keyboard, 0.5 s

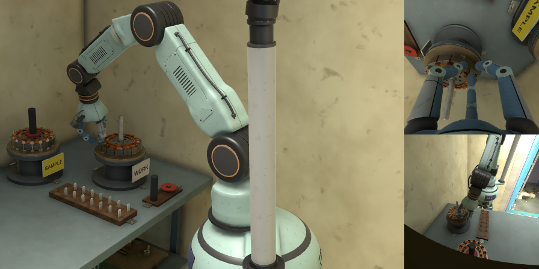R -290 650 1562, 11 96 26, -61 -14 78, 19, tips 0 -17 147, 15 9 147, -16 9 146. Base. Camera 806, 3 37 93, 100 -7 0

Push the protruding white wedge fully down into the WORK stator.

> f11 x1
